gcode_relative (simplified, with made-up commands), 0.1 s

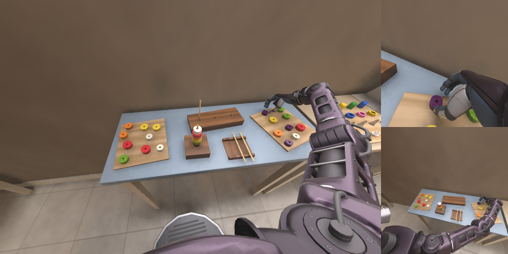R 539 -525 908, 6 37 -93, 99 -16 0, 32, tips 13 17 104, 20 62 105, 5 62 105, -8 34 55, -18 33 50. Base. Camera 127 -20 1352, 64 -13 -76, -20 -98 0

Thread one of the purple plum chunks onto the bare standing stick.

G91 G1 X0.2 Y-0.2 Z0.4 A0.0 B0.0 C0.0 S31.7
